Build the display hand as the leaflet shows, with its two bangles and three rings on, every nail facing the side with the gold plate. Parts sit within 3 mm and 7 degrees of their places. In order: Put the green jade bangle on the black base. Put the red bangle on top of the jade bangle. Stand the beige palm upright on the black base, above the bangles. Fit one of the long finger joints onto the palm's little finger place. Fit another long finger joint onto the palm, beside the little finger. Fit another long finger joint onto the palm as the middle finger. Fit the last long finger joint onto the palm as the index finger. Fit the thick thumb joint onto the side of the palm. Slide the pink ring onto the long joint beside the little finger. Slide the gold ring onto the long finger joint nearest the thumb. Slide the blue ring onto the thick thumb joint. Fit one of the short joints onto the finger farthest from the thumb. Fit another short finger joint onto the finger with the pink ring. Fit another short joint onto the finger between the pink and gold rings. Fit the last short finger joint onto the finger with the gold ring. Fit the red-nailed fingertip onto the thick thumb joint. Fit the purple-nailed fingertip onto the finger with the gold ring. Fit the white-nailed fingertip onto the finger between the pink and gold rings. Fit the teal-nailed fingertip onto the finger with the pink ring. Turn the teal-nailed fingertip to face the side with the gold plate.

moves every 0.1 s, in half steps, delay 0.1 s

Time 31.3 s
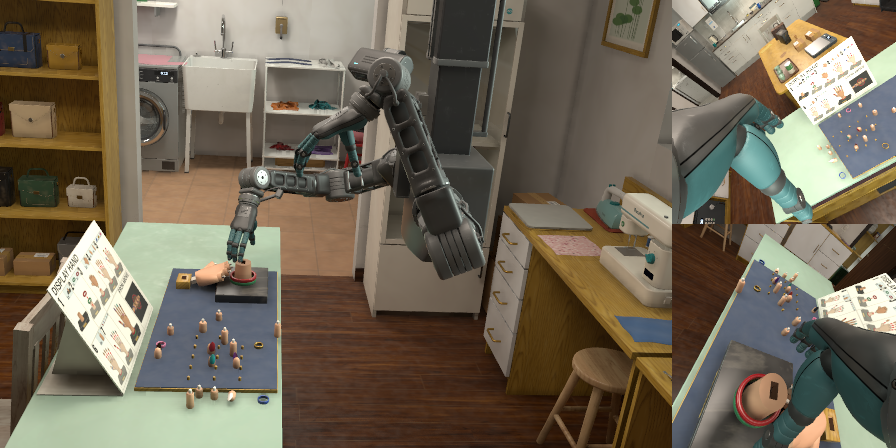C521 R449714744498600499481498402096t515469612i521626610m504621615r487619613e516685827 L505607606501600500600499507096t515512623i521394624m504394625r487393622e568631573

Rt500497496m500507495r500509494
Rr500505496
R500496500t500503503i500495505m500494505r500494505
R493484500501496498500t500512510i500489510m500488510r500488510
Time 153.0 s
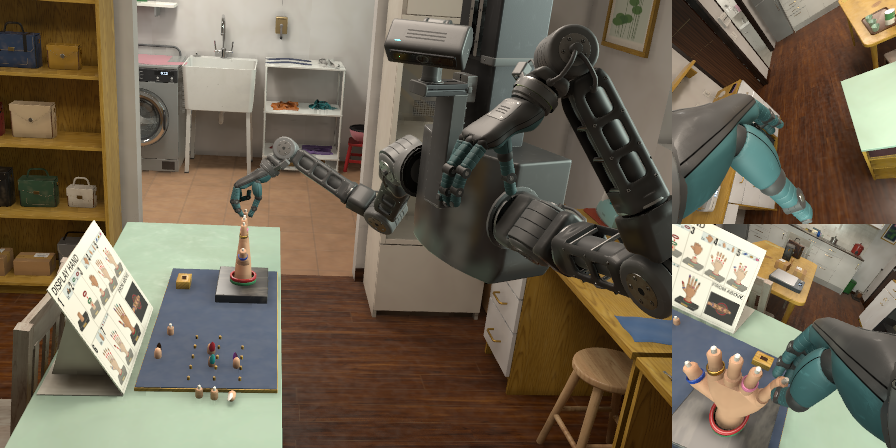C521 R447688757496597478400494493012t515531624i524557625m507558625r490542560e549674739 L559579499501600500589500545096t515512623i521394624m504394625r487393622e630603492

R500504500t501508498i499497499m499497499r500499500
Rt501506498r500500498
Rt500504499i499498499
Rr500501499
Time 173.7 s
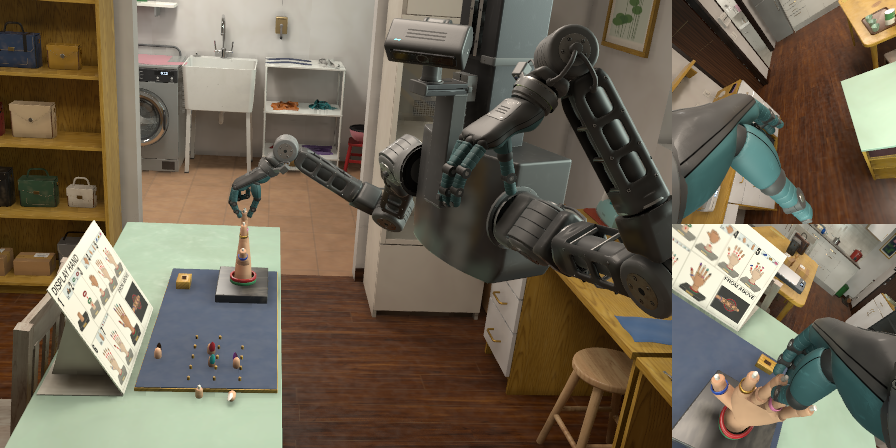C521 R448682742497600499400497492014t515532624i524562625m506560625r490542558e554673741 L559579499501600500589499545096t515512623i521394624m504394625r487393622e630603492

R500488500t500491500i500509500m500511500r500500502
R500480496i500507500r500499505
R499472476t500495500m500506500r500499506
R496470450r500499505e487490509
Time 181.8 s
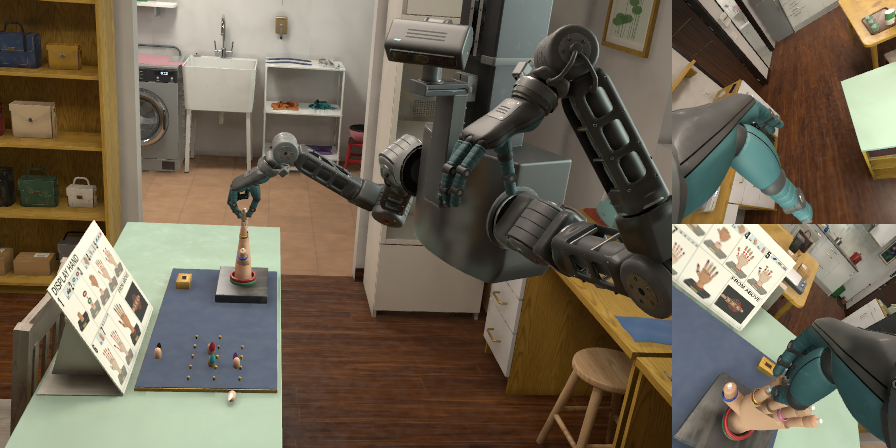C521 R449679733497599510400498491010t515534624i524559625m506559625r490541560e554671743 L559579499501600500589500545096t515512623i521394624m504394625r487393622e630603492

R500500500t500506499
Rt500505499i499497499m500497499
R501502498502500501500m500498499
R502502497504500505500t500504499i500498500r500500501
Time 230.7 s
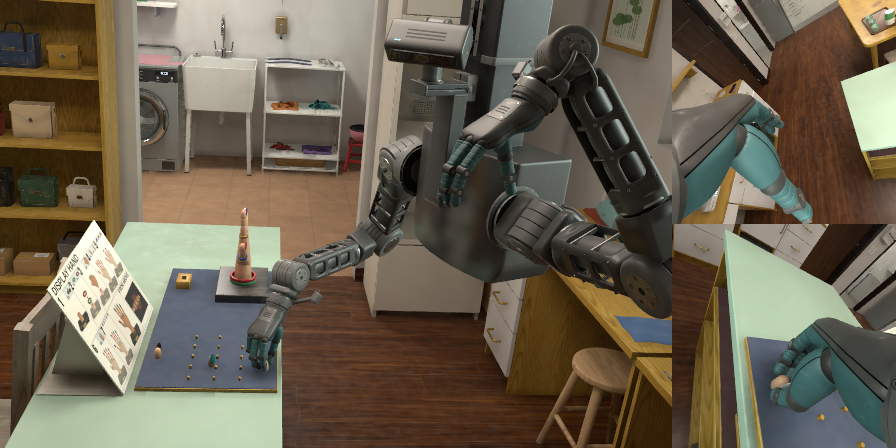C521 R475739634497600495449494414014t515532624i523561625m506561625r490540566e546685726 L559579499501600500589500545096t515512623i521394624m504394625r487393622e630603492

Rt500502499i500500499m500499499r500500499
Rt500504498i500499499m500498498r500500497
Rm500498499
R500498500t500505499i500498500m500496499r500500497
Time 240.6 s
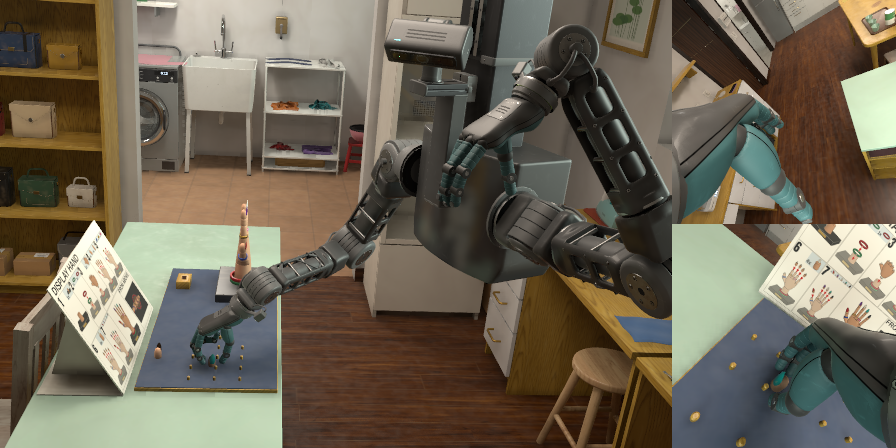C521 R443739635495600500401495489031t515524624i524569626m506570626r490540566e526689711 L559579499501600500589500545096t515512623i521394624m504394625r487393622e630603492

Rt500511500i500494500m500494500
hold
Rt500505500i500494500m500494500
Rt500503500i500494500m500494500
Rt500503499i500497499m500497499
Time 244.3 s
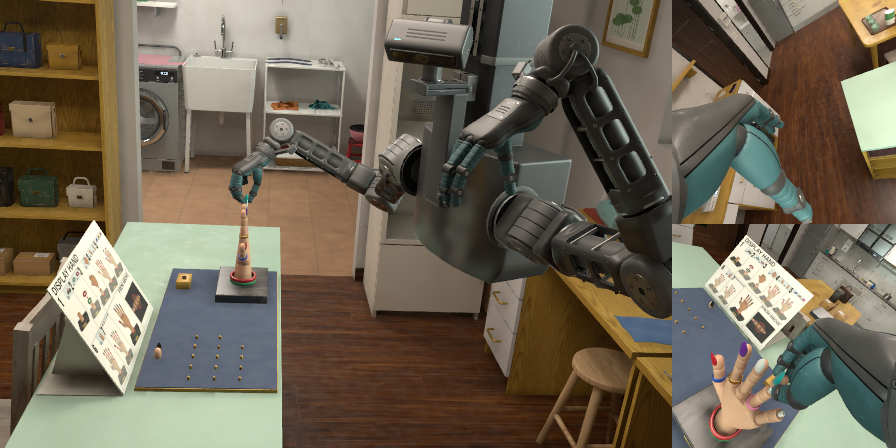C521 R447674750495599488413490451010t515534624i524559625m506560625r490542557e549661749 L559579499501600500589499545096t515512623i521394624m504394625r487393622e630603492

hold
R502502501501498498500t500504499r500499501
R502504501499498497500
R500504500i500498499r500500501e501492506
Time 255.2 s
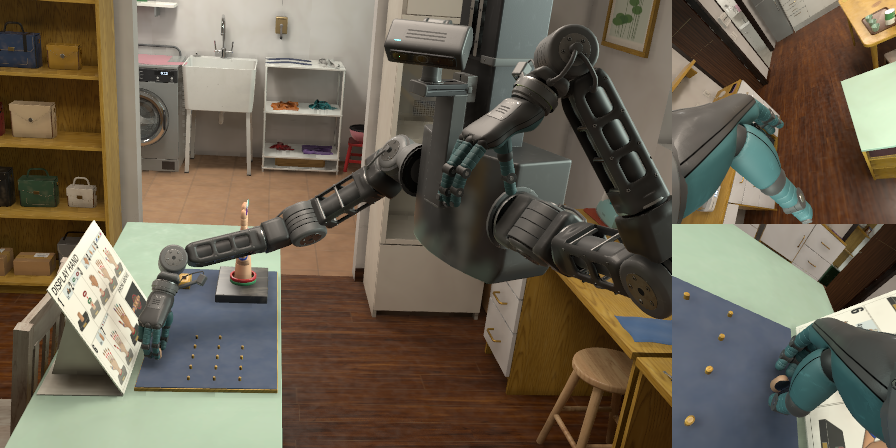C521 R408739641498600495476494403031t515524624i524570626m506570625r490541566e493671699 L559579499501600500589499545096t515512623i521394624m504394625r487393622e630603492

hold
Rt500511500i500494500m501490500
hold
Rt500504500i500494500m500494500
Rt500503500i500494500m500497500
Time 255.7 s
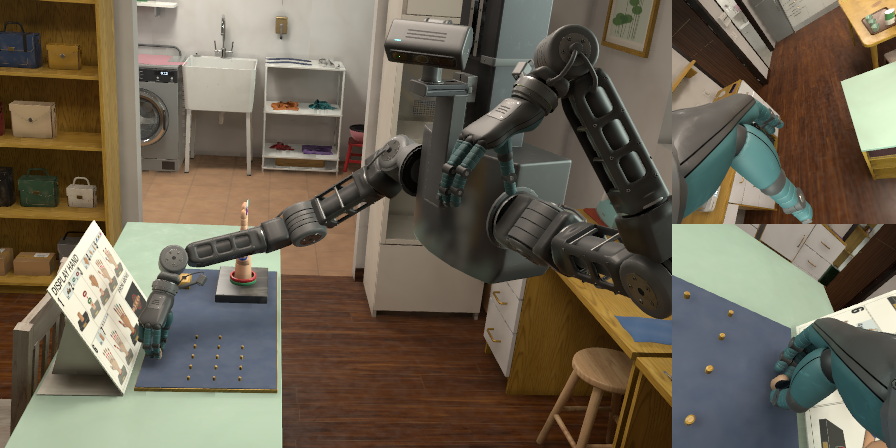C521 R408739642498600495476494403016t515532624i524564626m507561626r490541566e493671699 L559579499501600500589499545096t515512623i521394624m504394625r487393622e630603492

Rt500502499i500498499m500498499
Rt501506498i500498499m500496498r500500498
R500494500t501504498r500500497
R500480500t500504499
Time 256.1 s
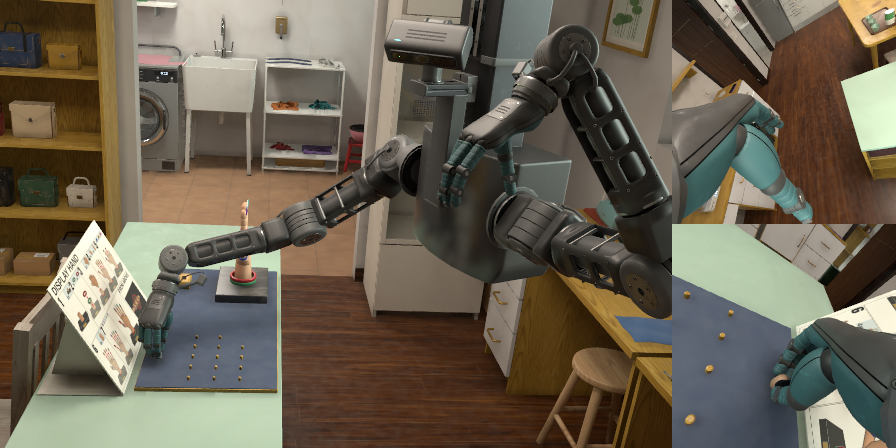C521 R408738642498600495476494403012t515533624i524561625m507560625r490541564e493671699 L559579499501600500589499545096t515512623i521394624m504394625r487393622e630603492

R501462510498504499500t500505499i500498499m499496499r500500497
R507442526499508497500t500506499i499497499m499495499
R515428547499514497500t500507498r500500497
R523420569497520498500m500495498r500500497
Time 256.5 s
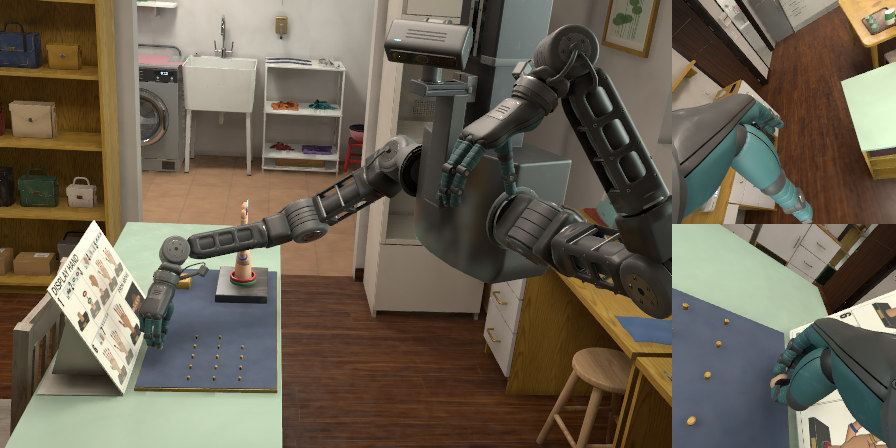C521 R409729645498600495472494404011t516534624i523561625m506559626r490541561e495670710 L559579499501600500589500545096t515512623i521394624m504394625r487393622e630603492

R528420584495524497500t499509498e541466604
R529422592496526495500i500496499m500494497r499501498
R528424594496528495500t499510497r499501498
R529430596496530495500
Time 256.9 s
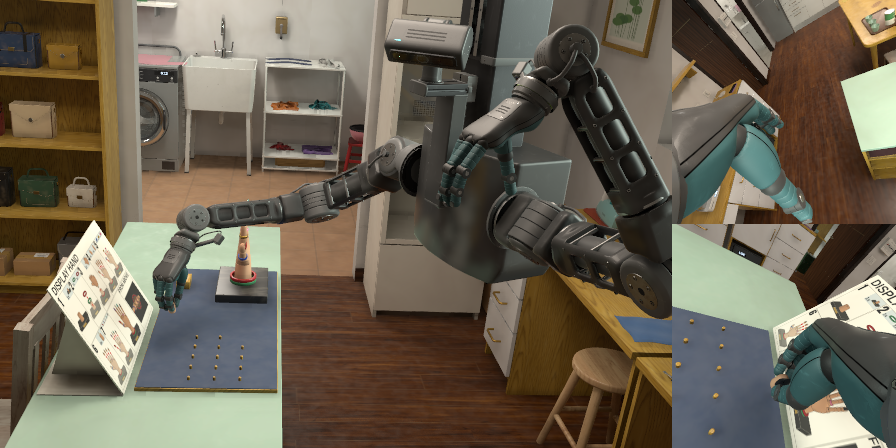C521 R415709666499600492452492413011t515534624i524560625m506559625r490542557e505660732 L559579499500600500589500545096t515512623i521394624m504394625r487393622e630603492

R530436595496530495500t500509497r500501499
R529442585495528497500e556450564
R526446578495526497500e560484543
R529448585496528495500e566506530
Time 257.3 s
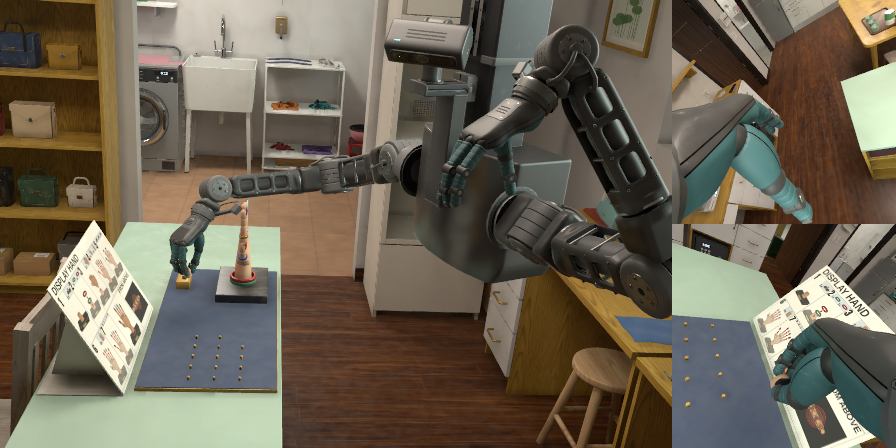C521 R421697683499599489436491423010t515534624i524560625m506559625r490543556e517650747 L559579499500600500589500545096t515512623i521394624m504394625r487393622e630603492

R530444595496532495500
R529442604496534495500
R531442607496536495500
R534444607496536495500
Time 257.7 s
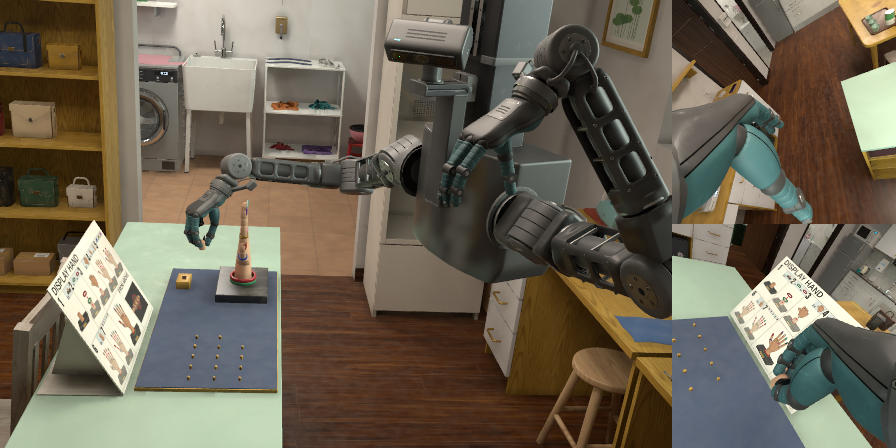C521 R427685703499599485420490441010t515534624i524560625m506559625r490543556e532655750 L559579499500600500589500545096t515512623i521394624m504394625r487393622e630603492

R536448608496534495500
R535452610496532495500
R534454611496532495500
R535458612496532495500
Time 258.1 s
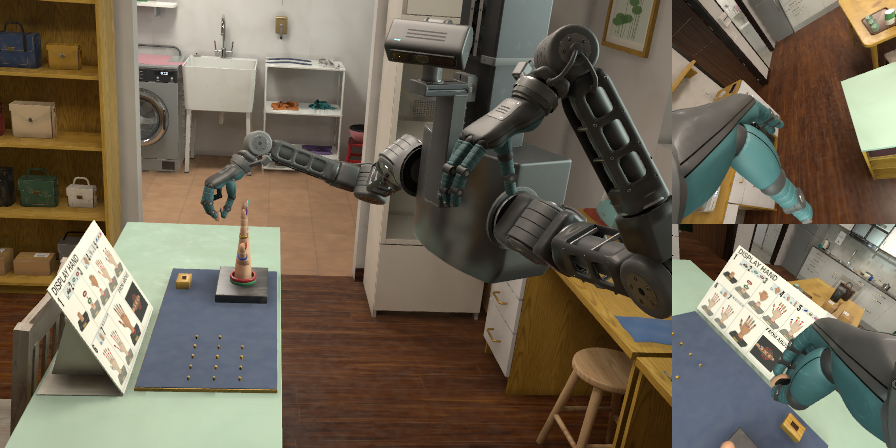C521 R434673726497598482408491463010t515534624i524560625m506559625r490543556e542658750 L559579499500600500589500545096t515512623i521394624m504394625r487393622e630603492

R537464613496530495500e528498504
R540476616496526495500t499509497r500501499
R541488611496524495500
R535524586498522496500
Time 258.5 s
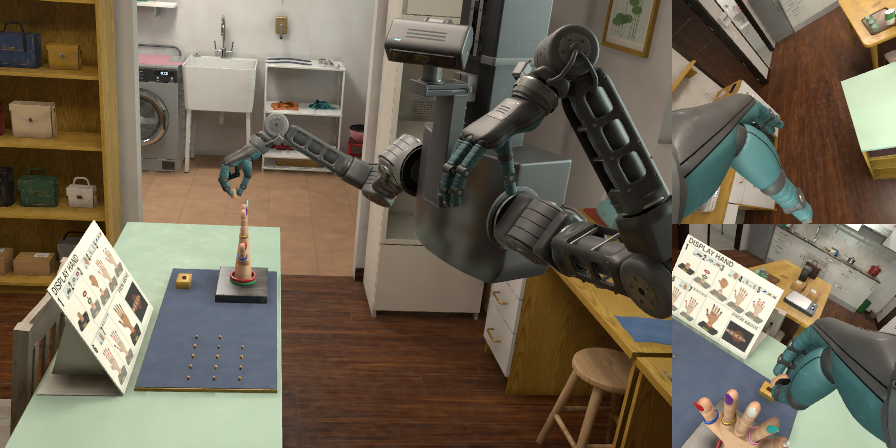C521 R442666750496598479402493484010t515534624i524560625m506559625r490543556e548659751 L559579499500600500589500545096t515512623i521394624m504394625r487393622e630603492

R525560554498518496500
R515568521499512497500
R504552500
R500526496
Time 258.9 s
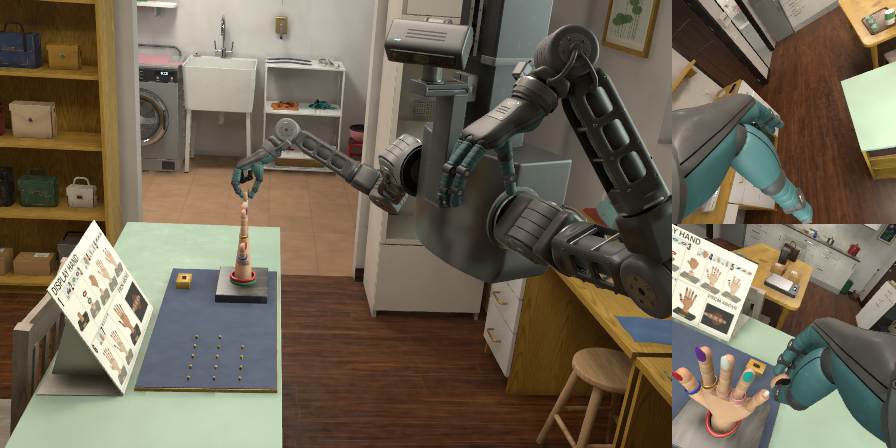C521 R447676760496598478400495495010t515534624i524560625m506559625r490544555e553663748 L559579499501600500589499545096t515512623i521394624m504394625r487393622e630603492

R499508497
hold
hold
R500500500501496503500
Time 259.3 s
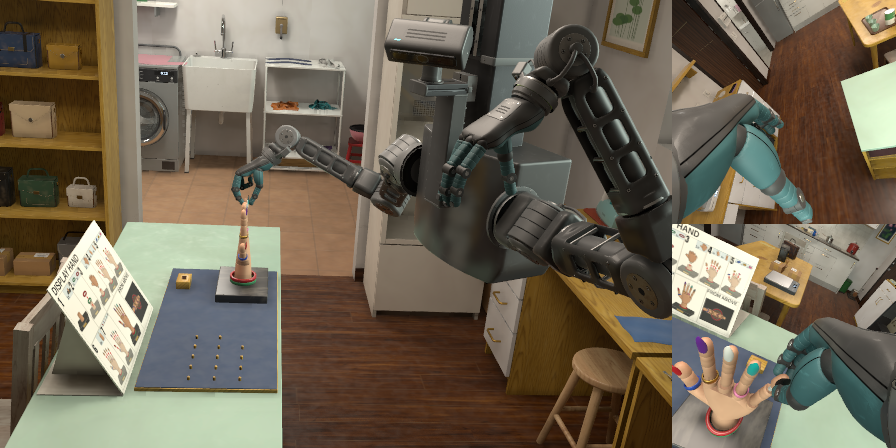C521 R447679760496598479400495495010t515534624i524560625m506559625r490544555e553664748 L559579499501600500589500545096t515512623i521394624m504394625r487393622e630603492

R500502500502492504500
R500502500502490504500
R498500499501490506500
R498500499501490506500
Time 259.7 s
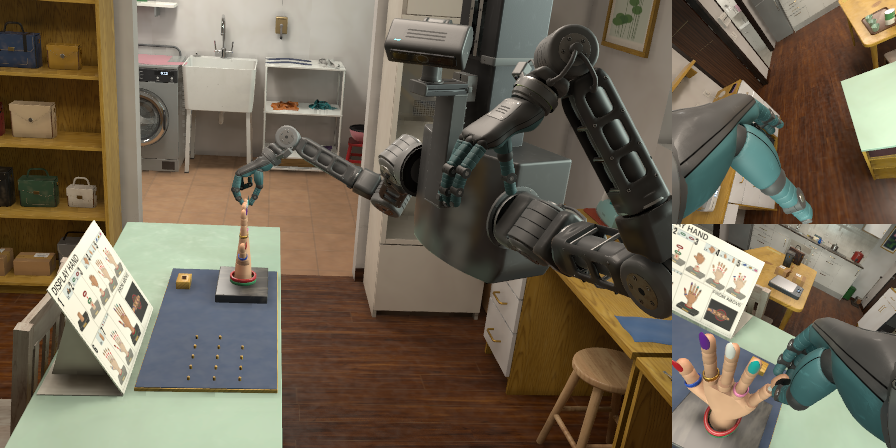C521 R447679760494598480401491489010t515534624i524560625m506559625r490544555e553664747 L559579499501600500589500545096t515512623i521394624m504394625r487393622e630603492

R501502498502492504500
R501504498501494503500
R501506498
R501508498500500500500
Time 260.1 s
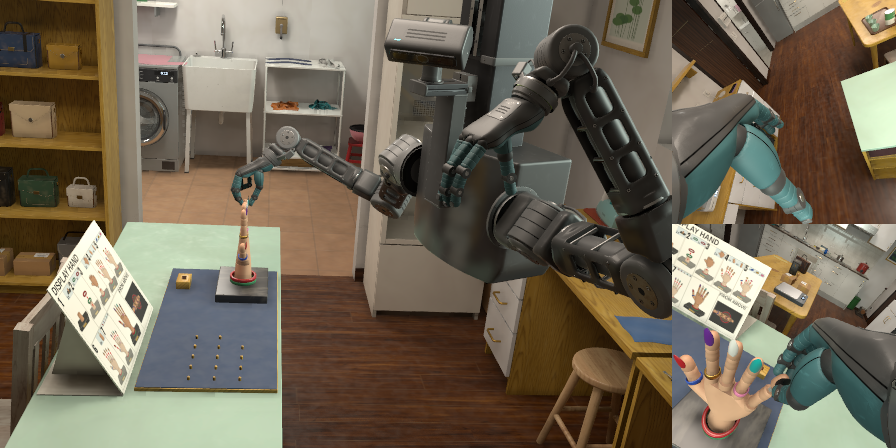C521 R447680759492598480402489484010t515534624i524560625m506559625r490544555e553665747 L559579499501600500589500545096t515512623i521394624m504394625r487393622e630603492

R499510497
R499510497
R499510497
R501510498
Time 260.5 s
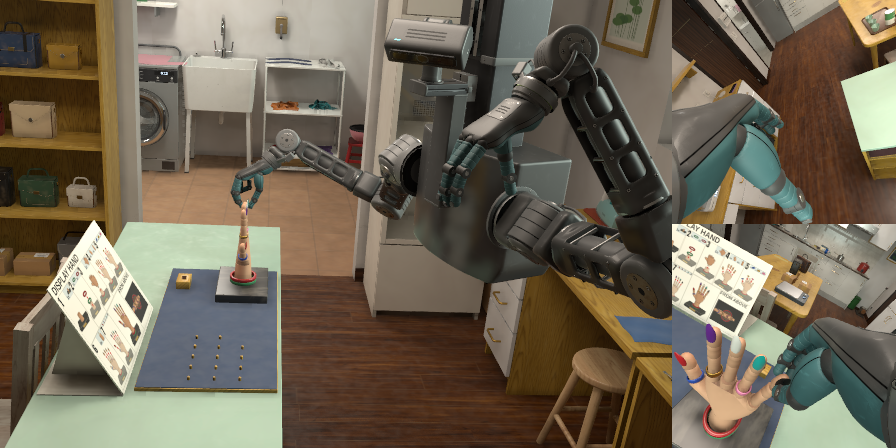C521 R447682759493598480402489484010t515534624i524560625m506559625r490544555e554666746 L559579499501600500589499545096t515512623i521394624m504394625r487393622e630603492

R501508498
hold
hold
Rt499507498m500496498
Rt500502500i500499500m500499500
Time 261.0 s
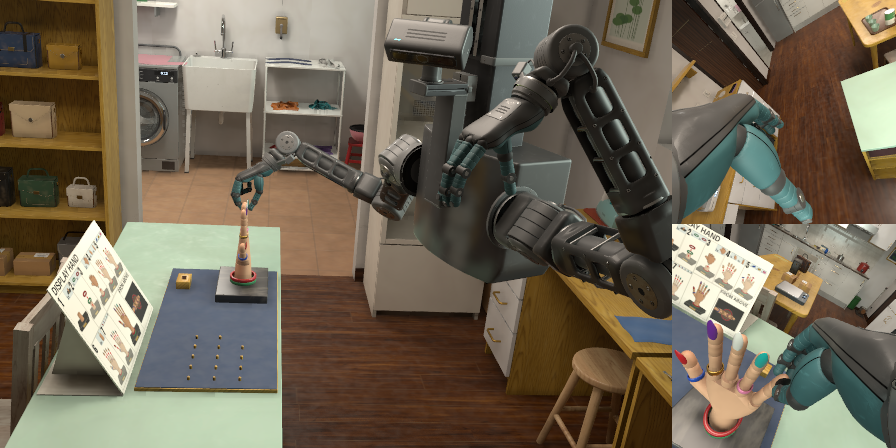C521 R447683758492598480402489484011t515534624i524560625m506560625r490544555e554666746 L559579499501600500589500545096t515512623i521394624m504394625r487393622e630603492

Rt500499500i500501500m500501500
Rt500497500i500503500m500503500
Rt500495500i500505500m500505500
Rt500491500i500509500m500510500r500498504
Rt500493500i500506500m500507500r500497506
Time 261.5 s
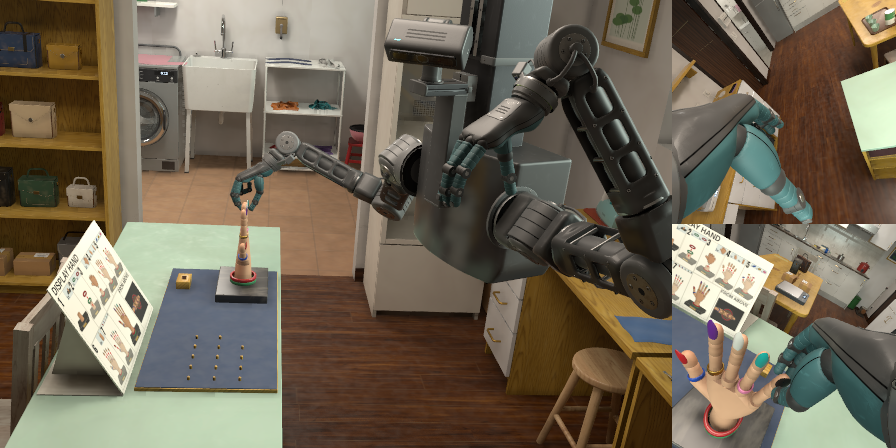C521 R447683758493598480402489484020t515530624i524564625m506564625r490543556e554666746 L559579499501600500589499545096t515512623i521394624m504394625r487393622e630603492

Rr500498507
R500498500i500501501r500499506
R499488502e500490507
R500472507r500500503
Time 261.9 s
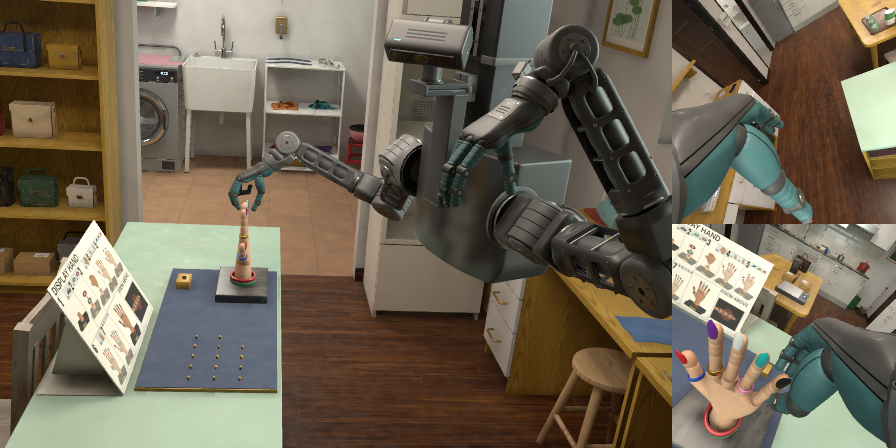C521 R447682758493598480402489484031t515524624i524570625m506570625r490540564e554665746 L559579499501600500589500545096t515512623i521394624m504394625r487393622e630603492

R505450515
R518436521
R548436533
R581448544
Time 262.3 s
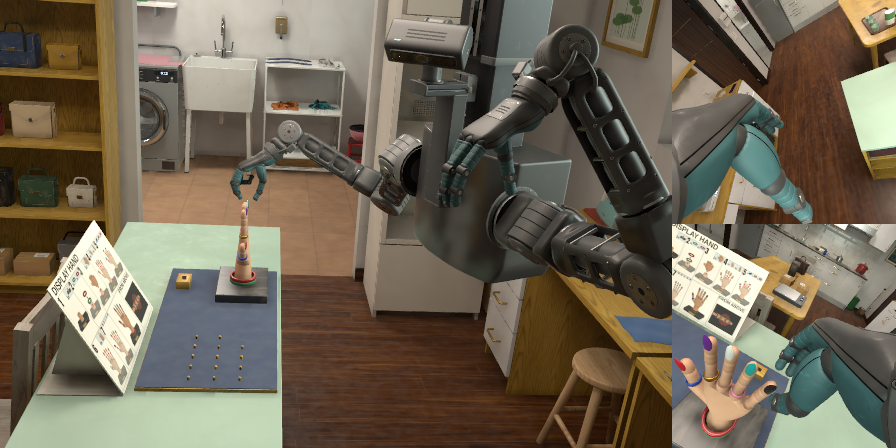C521 R450671762492598480402489484031t515524624i524570626m506570625r490540566e555662749 L559579499501600500589500545096t515512623i521394624m504394625r487393622e630603492

R599476546
R596500542
R575510531e546508487
R550510522
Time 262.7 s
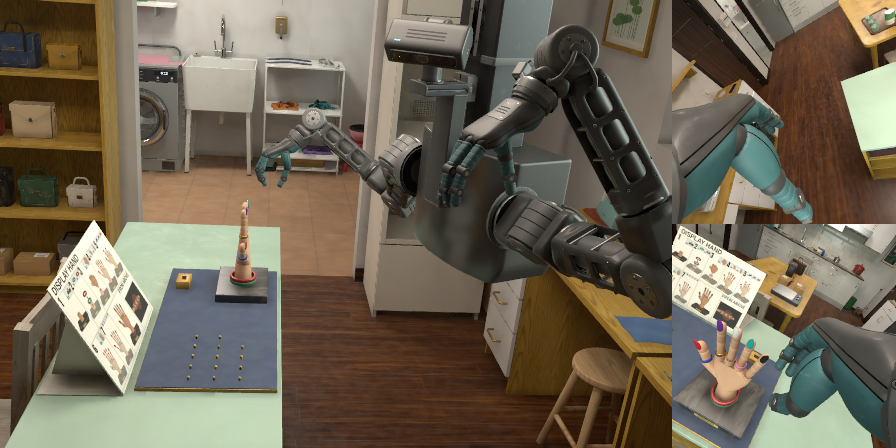C521 R470667771492598480402489485031t515524624i524570626m506570625r490541566e565664746 L559579499501600500589500545096t515512623i521394624m504394625r487393622e630603492

R524506511
hold
R500500500
hold
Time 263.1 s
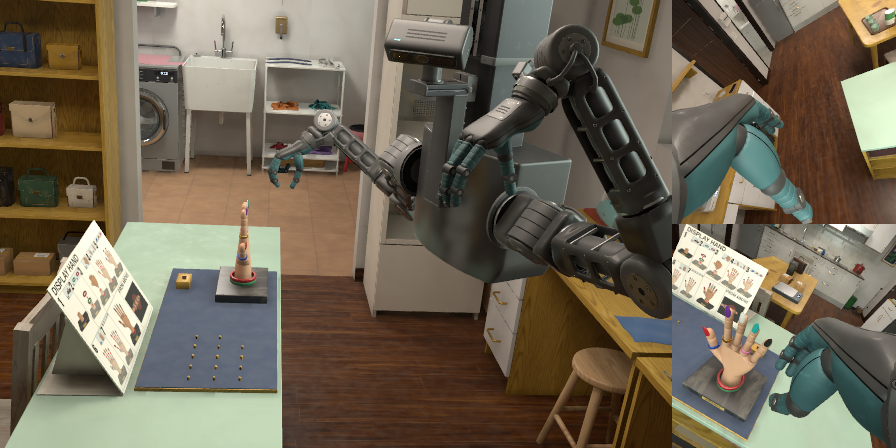C521 R474668773492598480402489484031t515524624i524570626m506570625r490541566e567665745 L559579499501600500589500545096t515512623i521394624m504394625r487393622e630603492

hold
hold
hold
hold
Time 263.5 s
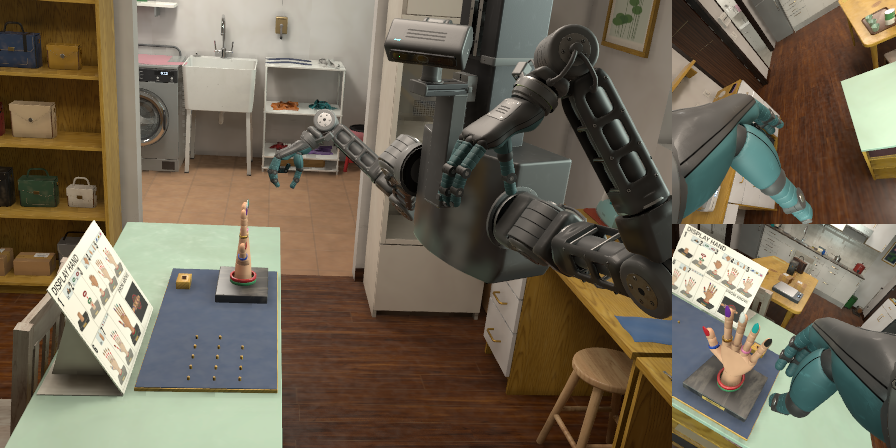C521 R474668773492598480402489484031t515524624i524570626m506570625r490541566e567664745 L559579499501600500589499545096t515512623i521394624m504394625r487393622e630603492

hold
hold
hold
hold
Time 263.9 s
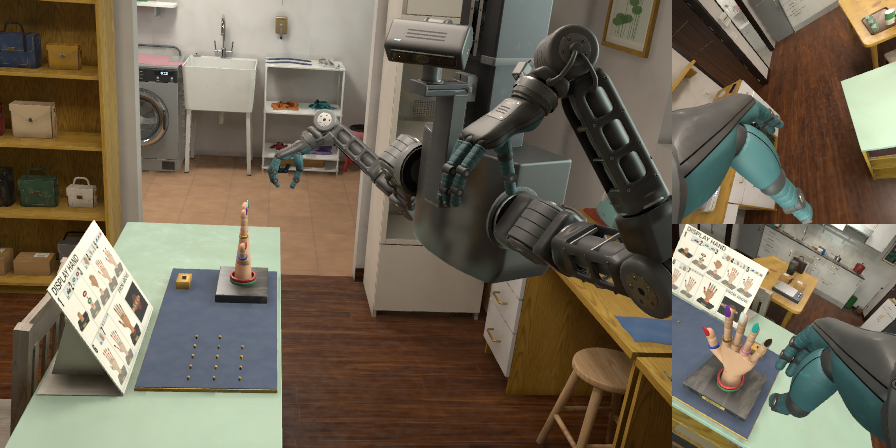C521 R474668773492598480402489484031t515524624i524570626m506570625r490541566e567664745 L559579499501600500589499545096t515512623i521394624m504394625r487393622e630603492

done
